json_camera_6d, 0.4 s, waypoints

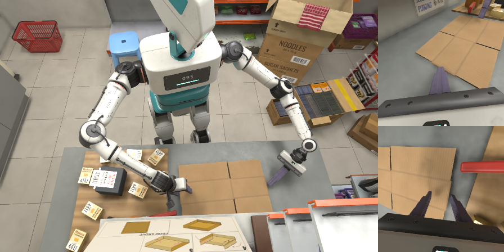R -27 320 1064, 33 43 84, -94 23 25, 60. L 411 285 1102, -58 75 31, -71 -65 26, 0. Base. Camera 1124, 1 -46 -89
{"right": {"position": [-0.027, 0.320, 1.064], "rotation": [0.089, 0.873, -0.480, -0.940, 0.233, 0.250], "gripper": 0.060}, "left": {"position": [0.411, 0.285, 1.102], "rotation": [-0.397, 0.073, -0.915, -0.712, -0.654, 0.257], "gripper": 0.000}, "base": [0.000, 0.000, 0.000]}

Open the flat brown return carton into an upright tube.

{"right": {"position": [-0.010, 0.316, 1.060], "rotation": [0.104, 0.872, -0.478, -0.939, 0.245, 0.243], "gripper": 0.060}, "left": {"position": [0.402, 0.287, 1.103], "rotation": [-0.397, 0.074, -0.915, -0.713, -0.653, 0.257], "gripper": 0.000}, "base": [0.000, 0.000, 0.000]}
